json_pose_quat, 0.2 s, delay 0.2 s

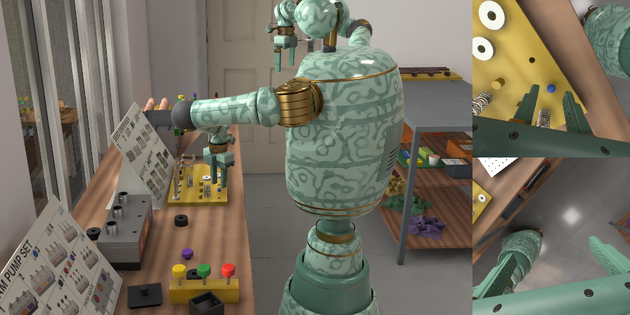R 404 -429 365, 0 0 -100, 0 -100 0, 110. L 423 36 34, 0 1 -100, -97 24 0, 37. Base. Camera -491 1448 807, 48 -80 -37, -86 -51 0
{"right": {"position": [0.404, -0.429, 0.365], "rotation": [0.001, 1.000, 0.001, 0.000], "gripper": 0.110}, "left": {"position": [0.423, 0.036, 0.034], "rotation": [0.001, -0.616, 0.788, 0.003], "gripper": 0.037}, "base": [0.000, 0.000, 0.000]}

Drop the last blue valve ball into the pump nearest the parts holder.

{"left": {"position": [0.423, 0.036, 0.013], "rotation": [0.001, -0.615, 0.788, 0.002]}}
